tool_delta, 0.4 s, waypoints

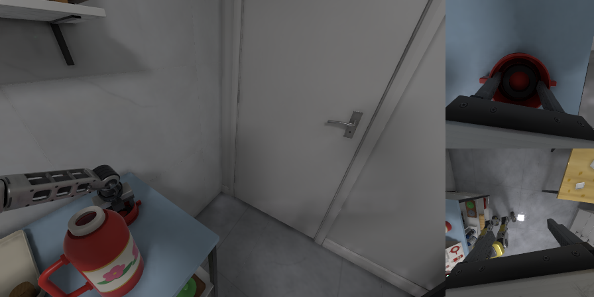R 466 34 92, 0 100 0, 96 0 -28, 110. L -391 535 426, -18 96 19, 72 0 70, 75. Base. Head 16 31. Camera 564, 0 52 86, 100 0 0

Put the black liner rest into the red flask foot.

R500500500 L505500484 B500500500
